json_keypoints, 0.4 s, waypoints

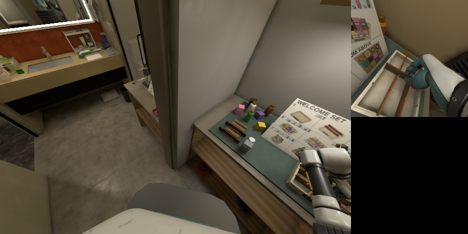R 322 -672 87, 4 -13 -99, -61 -79 7, 0, tips 15 39 124, 24 54 125, 6 53 125, -10 43 56, -22 42 51. Base. Camera 69 9 717, 65 13 -75, 20 -98 0
{"arm": {"points": [317.7, -657.2, 206.1, 328.6, -664.3, 86.3, 316.3, -680.1, 87.8], "thumb": [15.0, 39.0, 123.9], "index": [23.6, 53.7, 125.2], "middle": [6.3, 53.0, 124.9], "ring": [-10.2, 42.9, 56.0], "little": [-21.8, 41.8, 50.7]}, "base": [0.0, 0.0, 0.000]}

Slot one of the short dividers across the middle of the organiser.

{"arm": {"points": [316.7, -656.6, 203.5, 328.1, -664.1, 83.9, 315.9, -679.8, 85.4], "thumb": [16.3, 52.0, 119.0], "index": [22.2, 47.4, 122.9], "middle": [5.4, 46.1, 121.6], "ring": [-10.6, 42.4, 55.7], "little": [-21.4, 41.8, 50.6]}}
